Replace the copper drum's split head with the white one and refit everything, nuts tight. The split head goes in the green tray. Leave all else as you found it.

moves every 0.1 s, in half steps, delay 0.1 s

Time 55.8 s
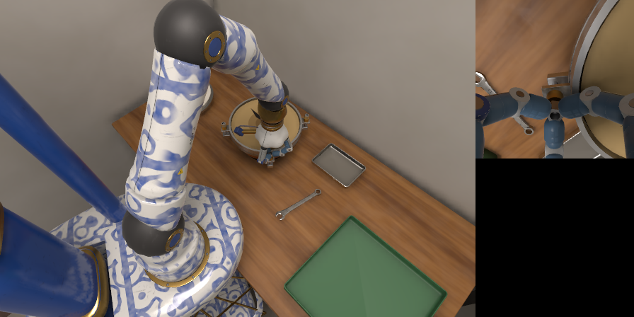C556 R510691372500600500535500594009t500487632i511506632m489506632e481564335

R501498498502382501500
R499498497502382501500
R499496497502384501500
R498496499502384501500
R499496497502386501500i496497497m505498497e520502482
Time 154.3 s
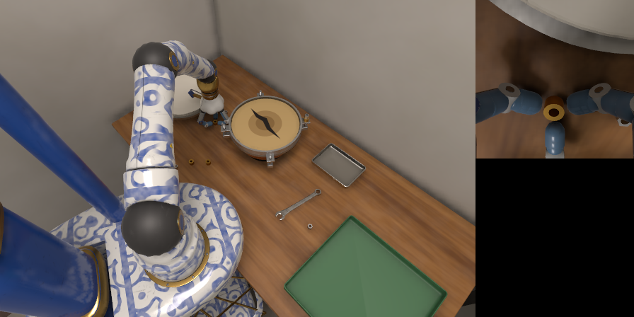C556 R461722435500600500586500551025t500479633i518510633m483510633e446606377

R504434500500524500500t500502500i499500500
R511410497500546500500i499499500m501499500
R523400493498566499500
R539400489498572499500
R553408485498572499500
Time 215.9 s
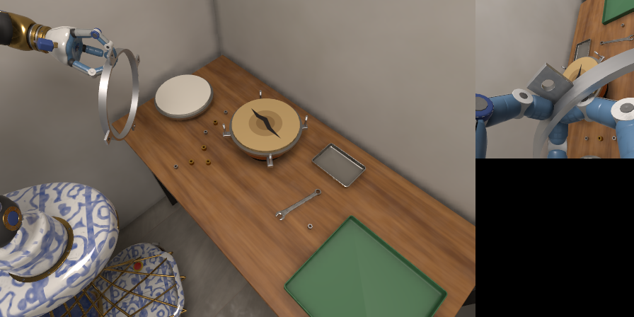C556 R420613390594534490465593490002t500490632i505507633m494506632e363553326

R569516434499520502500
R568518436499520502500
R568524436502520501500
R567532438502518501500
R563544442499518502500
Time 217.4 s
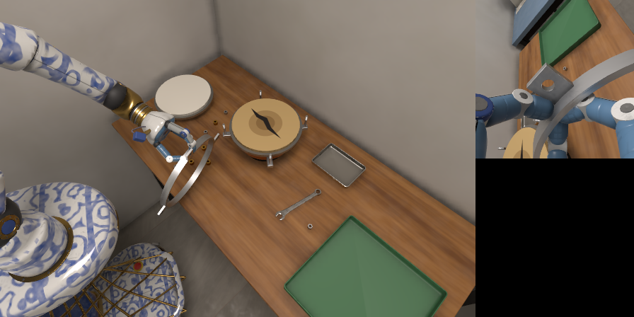C556 R462661351576547454453587512002t500490632i505507633m494506632e384565347

R572536457521498538500
R545520476514498523500
hold
hold
R499496502501500503500
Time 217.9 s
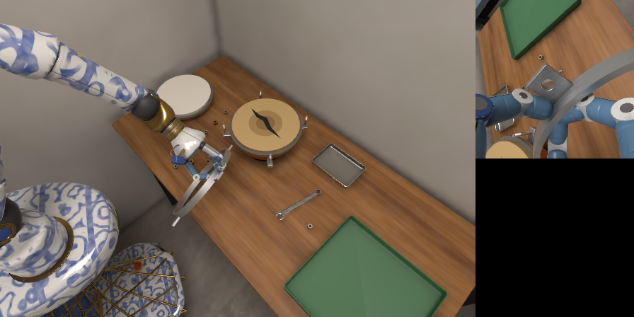C556 R474668344565566462437574521002t500490633i505506633m494506632e392564341

R501498498501500503500
hold
R502500497502500504500
R529522482510500518500
R555546466517500534500
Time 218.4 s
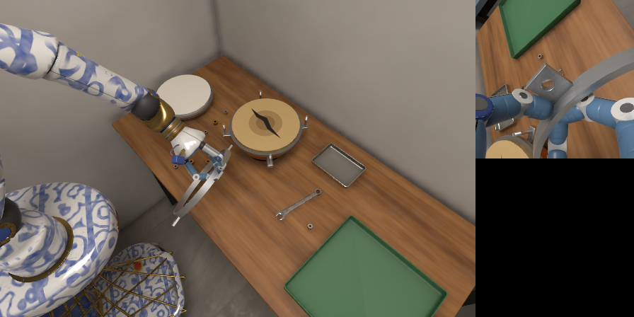C556 R475669344564567462436574522002t500490633i505506633m494506632e392564341

R566562460521500538500
R562568462523500539500
R554572467525500540500
R551576470525500540500
R545580471526500539500
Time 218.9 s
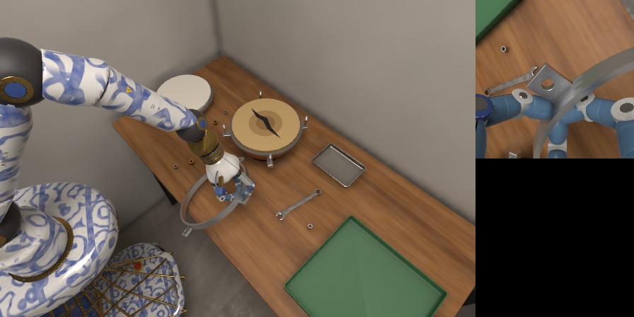C556 R490686336538589476417544533002t500490633i505506633m494506632e416572328

R539582477526500539500
R533584480524500538500
R526586483525500536500
R516576489521500531500
R510564492519500527500
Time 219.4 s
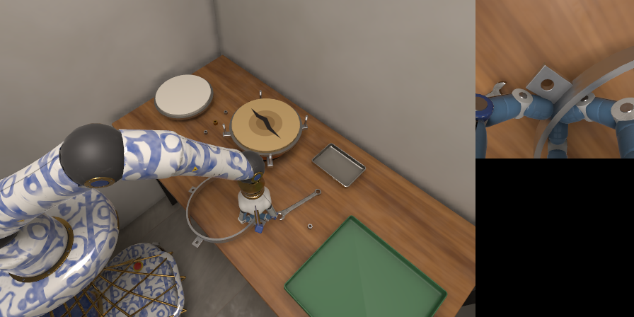C556 R499710330504600496408506538002t500490633i505506633m494506632e441595307

R505548496514500520500
R503538495509500512500i482486479
R501520498506500506500t500511491i487489486m513489486
Rt500503497i498495495m503496495
Rt500497500i506500500m494500500
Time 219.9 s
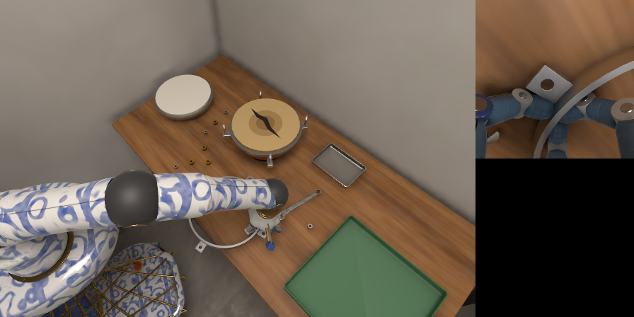C556 R501723329488599506408487538002t500489633i505506633m494506632e448613300

Rt500497500i507501500m494501500
Ri507501500
Ri506500500m496501501
Ri505500500
Rt500498500i505501500m495501500
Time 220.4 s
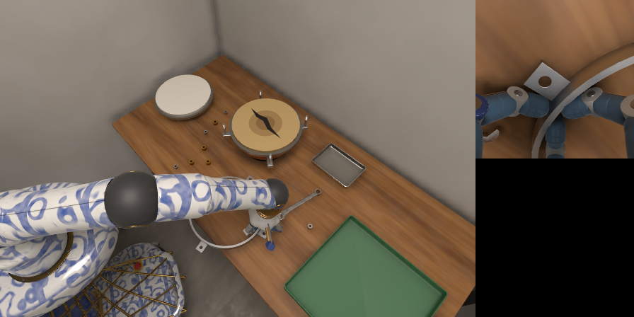C556 R500723329488599506408487538013t500486633i513508632m488507633e448613300

R497500501t500495500i507502500m494502500
R496500502i506502500m496502500
Ri502501500m499501500
R497496501i498500500
R498482499
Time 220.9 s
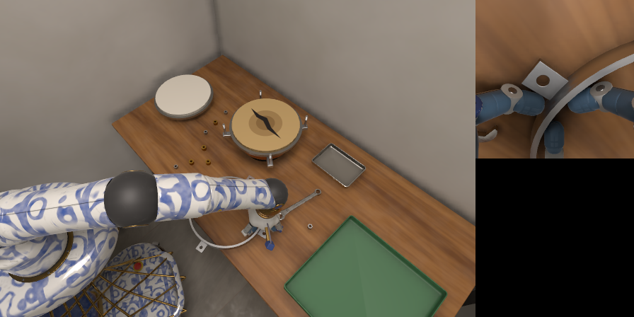C556 R500723330488599506408487538024t500481633i520510632m483509633e448613300

R500468500
R500460500
R500460500
R500476500
R500492500
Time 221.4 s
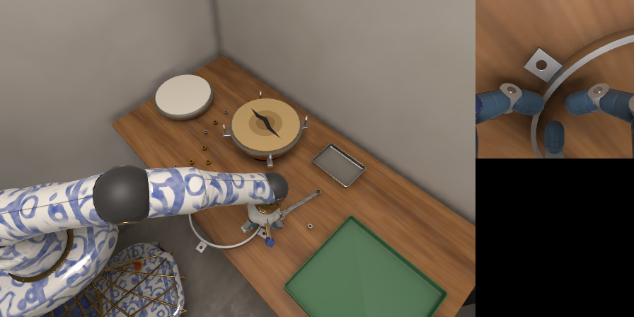C556 R500715330488599506408487538022t500481633i517510632m484509633e446607299

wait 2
Rt500498502i502501502m498501502
Rt500485511i513508511m486508511
Rt500463517i533519517m467520517
Rt500452512i546527512m454527512
Rt500456502i540524502m459524502
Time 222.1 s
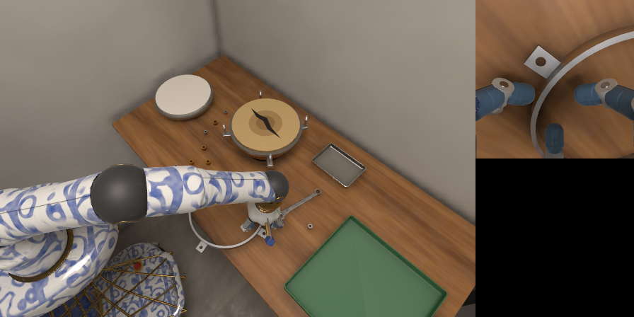C556 R500714330488599506408487538055t500464645i531517644m470517644e446607299

Rt500472497i524514497
hold
hold
hold
R500472500t500509500i495497500m505497500
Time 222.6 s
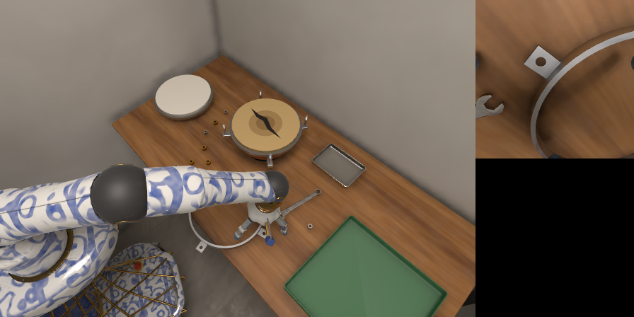C556 R500714330488599506408487538142t500418647i571541647m429541647e446607299

R500444500t500513500i490494500m510494500
R500440500t500511500i490494500m510494500
R500450500t500508499i491495499m509494499
R500470500t500505500i491495500m509494500
Rt500505500i491495500m510494500
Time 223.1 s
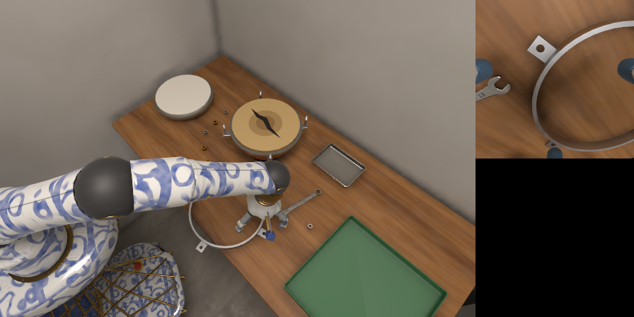C556 R500702330488599506408487538117t500433647i558533647m442533647e443599298

Rt500505500i490494500m511494500
Rt500507500i490494500m510494500
Rt500507500i490494500m510494500
R497500501501502503500t500508500i490494500m511494500
R489500510501508505500t500508500i490494500m511494500
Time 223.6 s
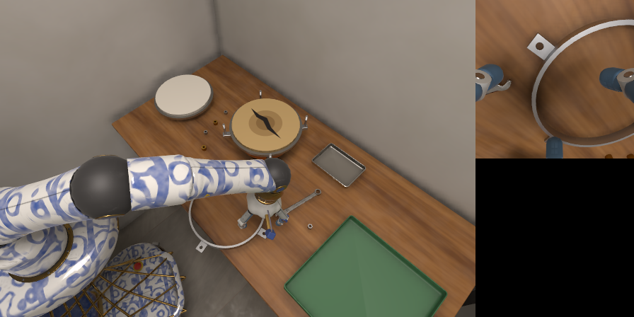C556 R500701330488599506409486538088t500443647i543525647m457524647e443599298

R475502522506520510500t500509500i490494500m510494500
R461502535509532517500t500508500i495497500m505498500e496494507
R447500545510544522500t500510500i495497500m504498500e496490511
R437496558509556531500t500512500e495490513
R430490567510568541500t500505499i492496498m508495498e496492511
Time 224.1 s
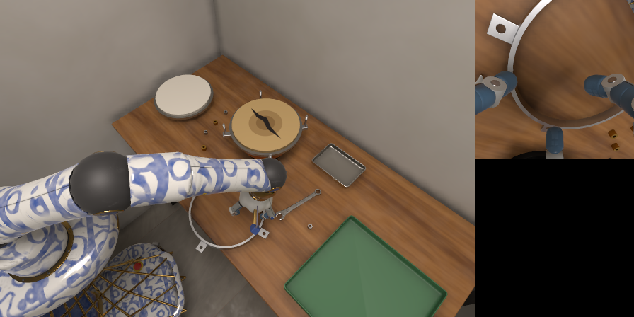C556 R491702337479596516422474557065t500455647i533519647m468519647e443598300

R423484578511578548500t500501500i499500500m501499500e495490509
R423476582507584558500t500501500i499500500m501500500e493488512
R425466586504590568500t500511498i490494497m509495497e494488515
R436458588502596575500t500501500i501501500m498501500e492486514
R449452586499600583500t500501501e492488514
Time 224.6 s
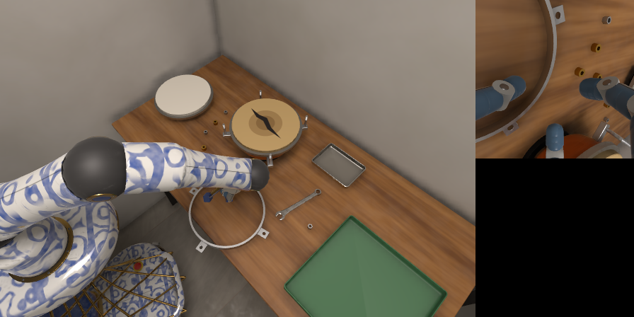C556 R470696360461579547501450586050t500464646i527516646m473516646e441594304

R465448582500600591500t500498501e492488514
R481448575500600598500e492488514
R501448566500598602500e491486515
R520452549502594602500i501500500e490486513
R532458536506590604500e488486512
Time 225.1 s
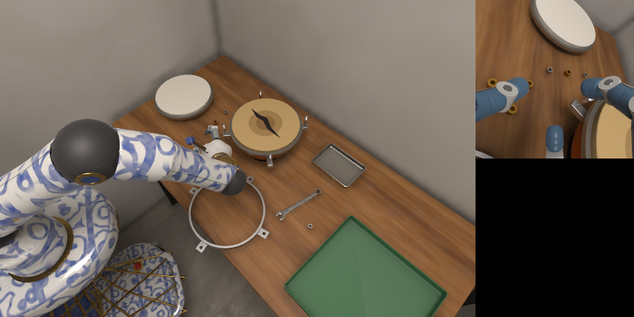C556 R464681383473545585596508526054t500465647i530518646m470517646e437588310

R544466519510588601500e488486512
R551474505515582593500e488486512
R553482490518576587500e488486512
R552488480521570578500e489488510
R549492473520564568500e490488508
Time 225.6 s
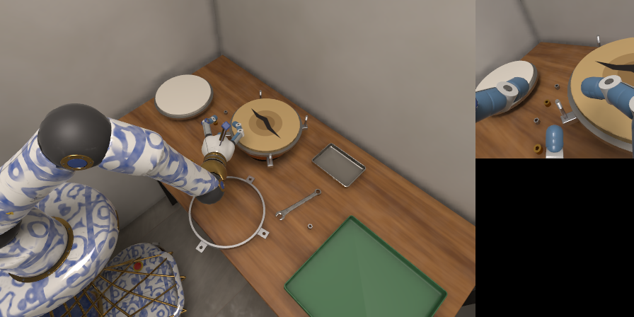C556 R478673386516527595548582469055t500465647i531518646m469518646e434585313

R543496467520556556500e490488508
R534500467519546546500e492492509
R527502470516538535500e493494508
R521500477513528524500e495496504
R512500484508518514500e496496502
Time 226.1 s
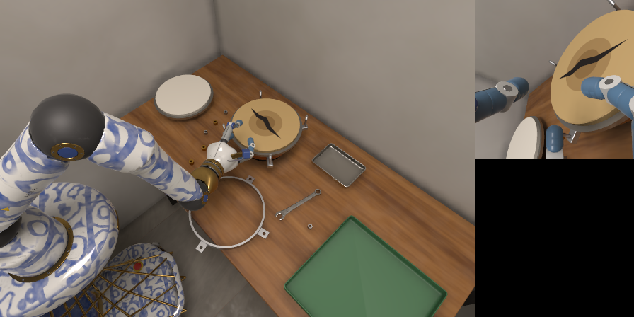C556 R488672378544524587496597475055t500465647i531518646m469518646e432583315

R504500493503508507500
R501500498
hold
hold
R500530500
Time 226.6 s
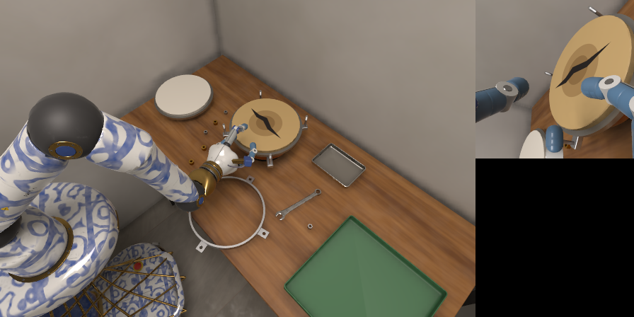C556 R489672375549524584487597479055t500465647i531518646m469518646e432582315

R500562500
R500584500
R498590499
R498578499498502499500
R500560500
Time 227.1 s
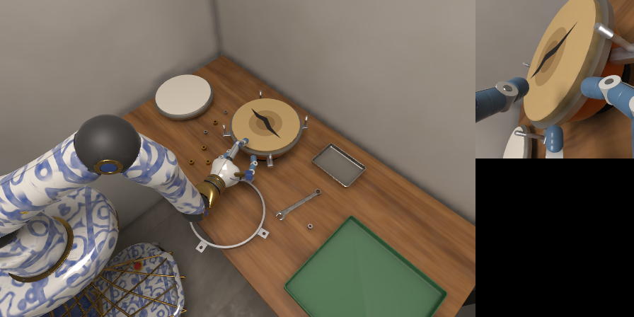C556 R490693376549524584488597479055t500465647i531518646m469518646e442600317

R498532499
R498510499500500500500
hold
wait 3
R502498501
hold
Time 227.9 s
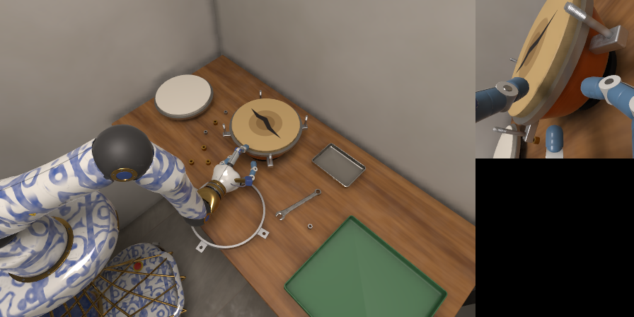C556 R489697376550524583488597479055t500465647i531518646m469518646e443604317

R500498500
hold
hold
R507504516
R512504530
R511496532
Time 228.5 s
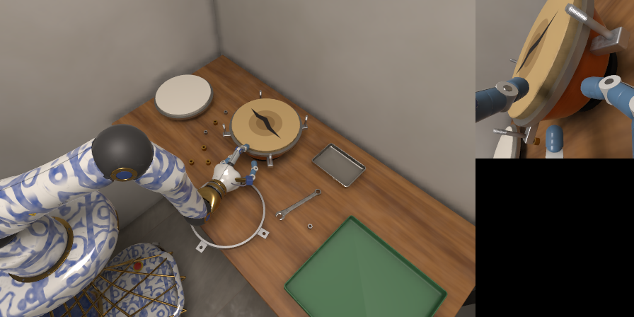C556 R491697378549524583488597479055t500465647i531518646m469518646e443605319

R510482522503500499500
R506468510
R502458504504500498500e486470503
R501454505504500498500
R506458510505500496500
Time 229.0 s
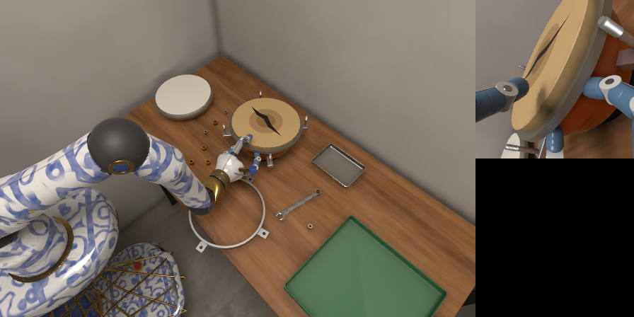C556 R492690382550522584489598481056t500465647i531519646m469518646e440599320

R513468524508500495500i499498500
R520480533509500496500
R519488535507500497500
R517494531505500496500m501499501
R512498519504500498500
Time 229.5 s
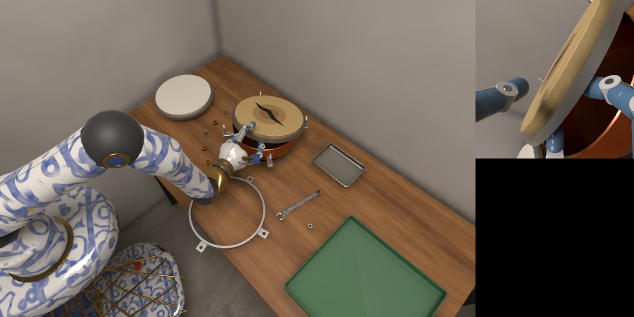C556 R496684389550516585492599486055t500465647i531518646m469518646e440599321

Rm501498500
R500498500
Rt500503500i498499500m504497500
Rt500505500i496498500m505497500
Rt500505500i496498500m505497500
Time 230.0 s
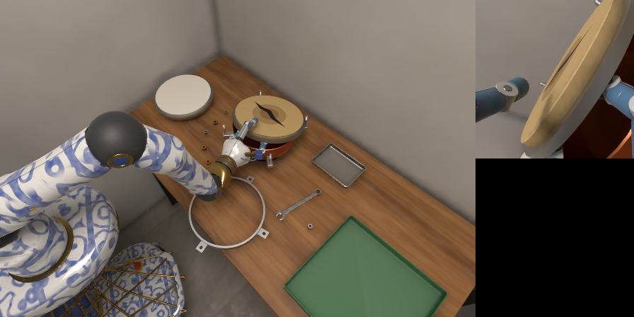C556 R498684391550514585493599488053t500465647i530517646m470517647e440601322

Rt500505500i496498500m505497499
Rt500505500i496498500m505497500
Rt500505500i496498500m505497500
Rt500505500i496497500m505497500
Rt500505500i496497500m505497500
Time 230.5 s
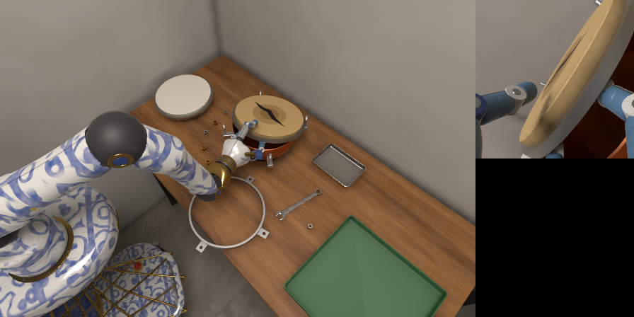C556 R498684391550514585493599488037t500475647i524514646m478513647e440601322

Rt500505500i496497500m505497500
Rt500505500i496498500m505497500
Rt500505500i496498500m506497499
Rt500505500i496497500m506497499
Rt500505500i496497500m505497499
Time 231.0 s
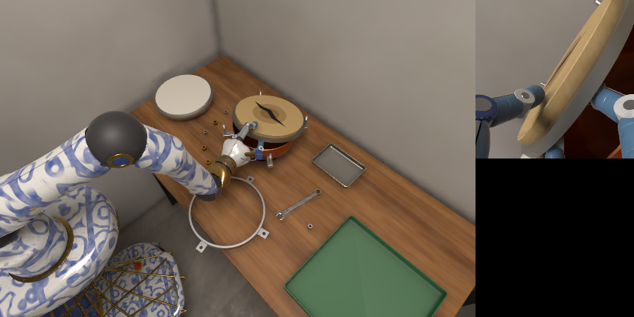C556 R498684391550514585493599488022t500482647i519511647m485509647e440601322

Rt500501500i496497500m504497500
Ri495497500m504496500
Rt500500499i495497499m505496499
Ri495497499m505496499
Ri495497499m505496499
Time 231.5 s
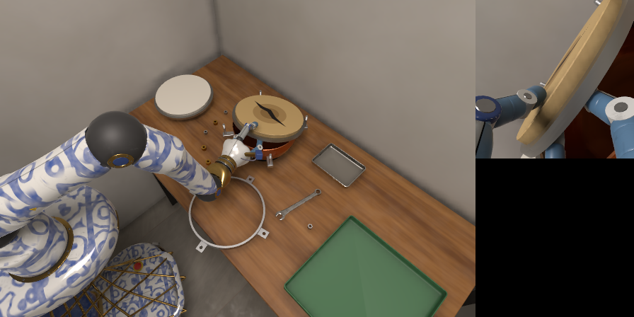C556 R498684391550514585493599488015t500482647i514508647m489507647e440601322

Rm505496500
Ri496497500m505496499
Ri496497500m505496499
Ri496497500
Ri495497500
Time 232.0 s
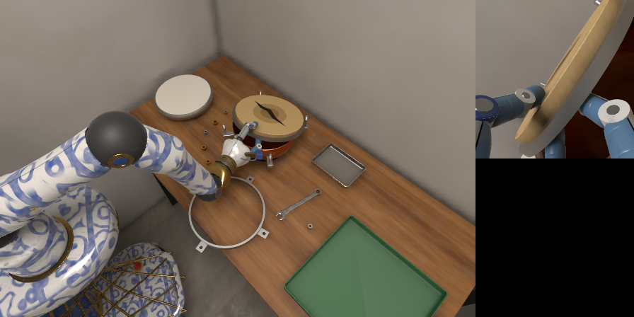C556 R498684391550514585493599488009t500481647i509506647m493505648e440601322

Rt500505498i496497497m505496496
Rt500510496i490494493m512492492
Rt500515493i485491489m517489488
Rt500515493i484491489m518489488
Rm517490488
Ri485492490
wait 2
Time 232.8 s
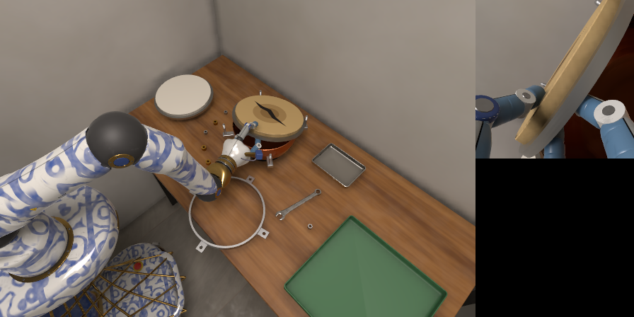C556 R498683391550513585494599488004t500482647i506502645m496502646e441601322

hold
hold
R498500499
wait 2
R502490501507500497500
R504476505514500492500
R507458509523502488500
R506442510527502486500
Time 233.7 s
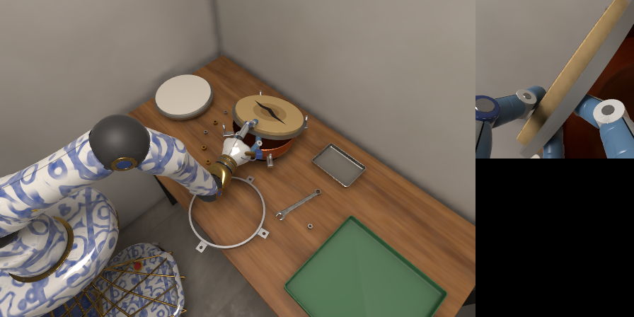C556 R498678393551501586499600499002t500484646i506501645m496500646e442603321

R505420508519500488500
R507402497511500493500
R516422465507504497500
R533450433503510499500e487462471
R542472413500512500500
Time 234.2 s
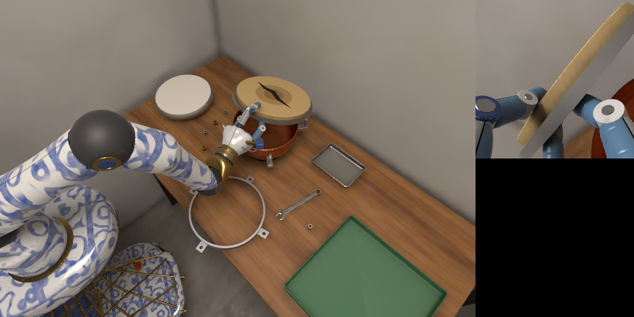C556 R503658386554490583505600508002t500484646i506501645m496501646e438593316

R542484406501514498500
R543494405501514498500
R544498403500514500500
R544498403500514500500
R543500405501514498500
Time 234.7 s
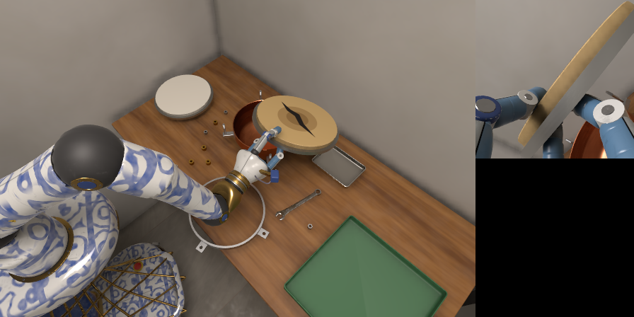C556 R515656359565491576506600507002t500484646i506501645m496501646e439591304

R543504405501514498500e508510467
R543504405500514500500e507510469
R542506406500514500500e509514466
R544508403500516500500e509518466
R543510405500516500500
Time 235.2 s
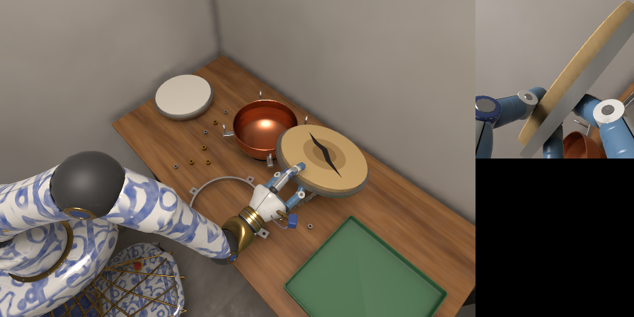C556 R527658332574491566507600506002t500484646i506501645m496501646e441594295

R543512405500516500500
R542516406500514500500
R540518405501514498500
R541520403501516498500
R542524406500516500500
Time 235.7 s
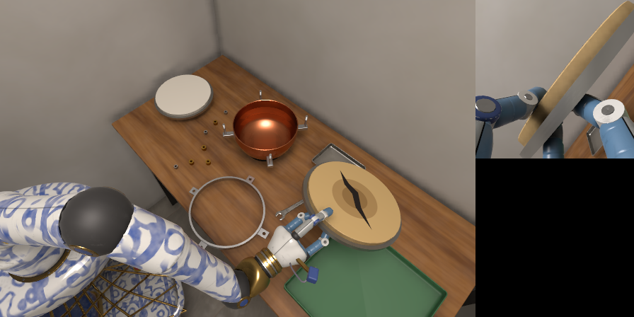C556 R539662305583491556508600505002t500484646i506501645m496501646e443603284

R541530408500516500500e510546471
R540536410500516500500e511554474
R538542413500516500500
R534550420502516501500
R527560435500514500500
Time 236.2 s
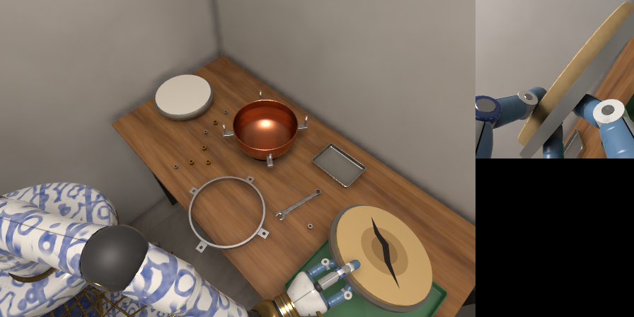C556 R550673281589492544507600504002t500484646i506501645m496501646e445618275

R519566456500514500500
R510560476
R502546492501506498500
R498526499
hold
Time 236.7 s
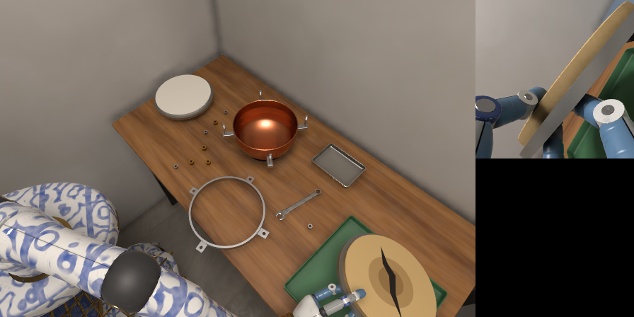C556 R553687274592492538508600503002t500484646i506501645m496501646e446632272

R500500500
hold
R500502500
R500516500498498503500
R500532500496494507500
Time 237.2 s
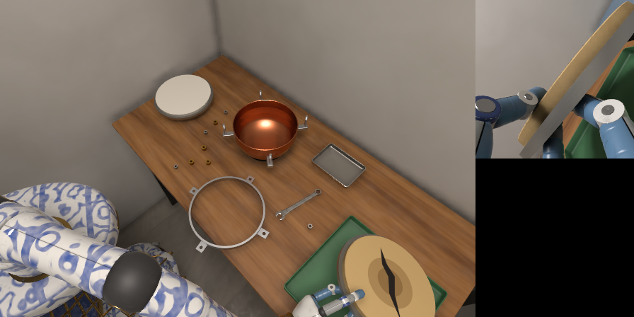C556 R553688274592492538508600503001t500484646i506501645m496501646e446633272

R499544502494492510500
R501548503491494515500e503522511
R496550500487496525500
R488546497486498531500
R484542495488500532500
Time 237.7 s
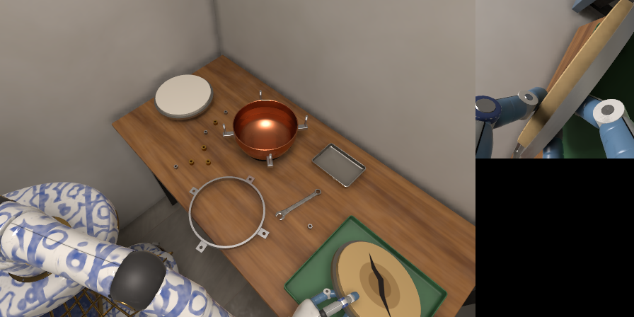C556 R552701274590510543491599494002t500484646i506501645m496501646e446637273

R489536496488500528500m515492490
R494522499491500518500t500505497i496499496m504497496
Rt500489500i515510501m483509501
Rt500481500i528516501m471515500
Rt500478500i529516501m471515500
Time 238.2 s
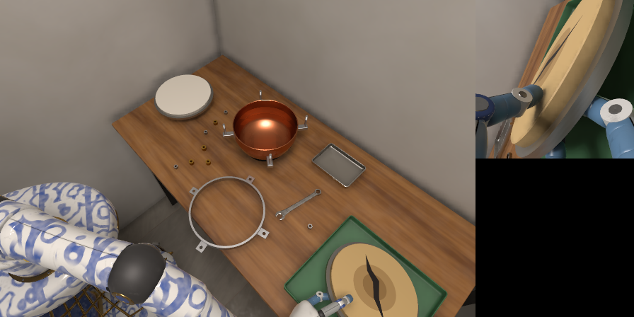C556 R550707273587527541476596488029t500472647i518511646m484510646e447633275

Rt500484500m472515499
Rt500493500i509505500m479511498
Ri504502500m487506499
Ri503501500m499500500
Rm504497501
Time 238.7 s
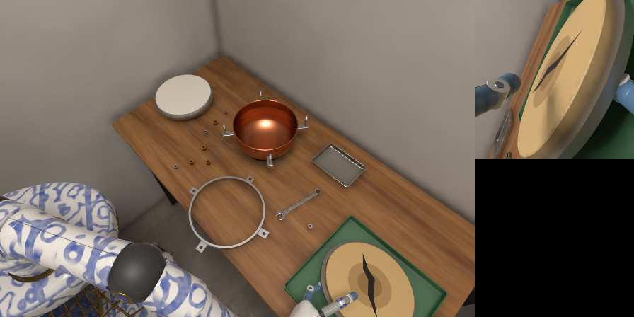C556 R550707273587527541475596488076t500457647i537522646m455526645e447633275

Rm506496501
Rm505497501
hold
R500500500498500503500i500499501
R500502500494504515500i499499500m502499500
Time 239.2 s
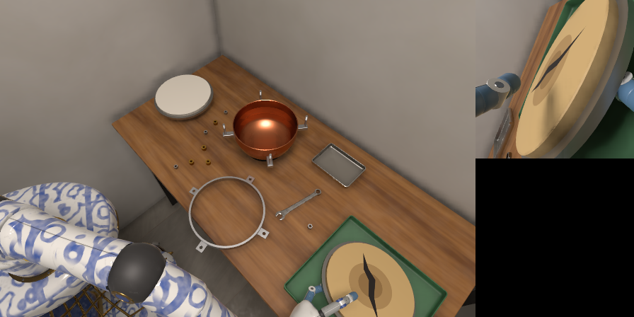C556 R550707273587528541475596488072t500457647i539523646m461522647e447633275

R501504503489506526500
R501508505485506533500
R501512503483506536500m501499500
R496518500484502539500i499500500
R488520497485500537500
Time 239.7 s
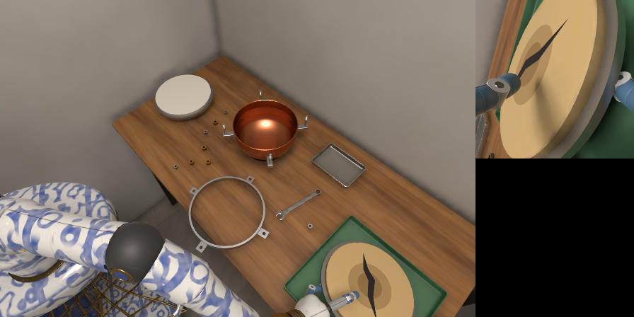C556 R549711273576557532447582478070t500457647i538522646m463522647e448624283

R479508492486500531500m501499500
R472488488488500523500
R470474487
R477466491500500500500m500499500e492460509
R484462493504500493500
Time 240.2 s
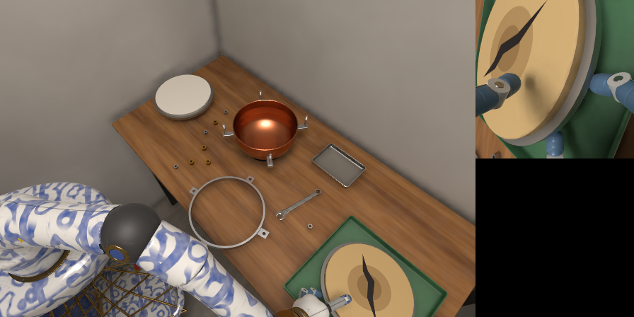C556 R542708270566570527435571473070t500457647i537522646m464521647e448615288

R489464496505500491500
R494478499m499500500
R498492499
hold
Rm500501500
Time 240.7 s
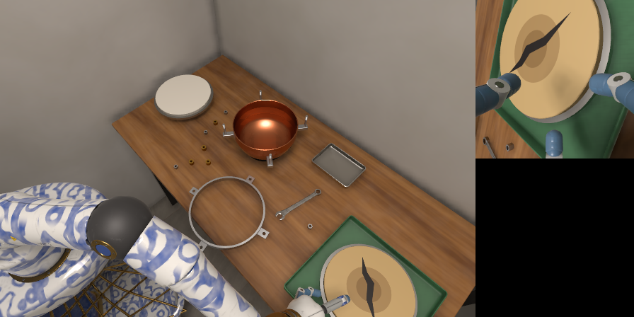C556 R541703269568567528438574475070t500457647i537522646m463521647e447611287

R498498503t500503500i498498500m503499500
R484490523499494497500t500505500i496497500m505498500
R467482548500488496500t500505500
R450482568502484497500t500505500i496498500m504498500
R443486580502482497500t500502500i498499500m502499500e486454536
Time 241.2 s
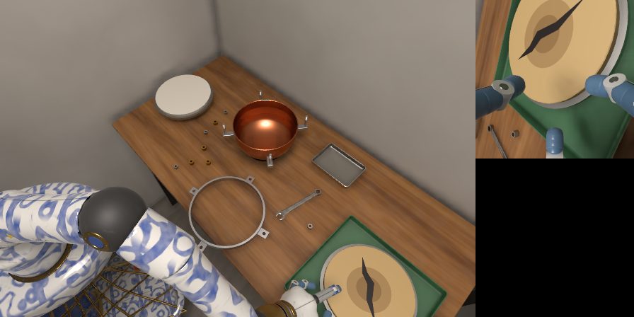C556 R534700278568565533441576471060t500462647i534519646m467519647e444603290

R440490585502480497500t500506498i493496498m508495498
R440492590504480498500t500502500i499499500m501499500
R439494587504480498500t500506499i494496499m506496499
R439494587504478498500t500498501i501501501m497501501
R438496589504478498500
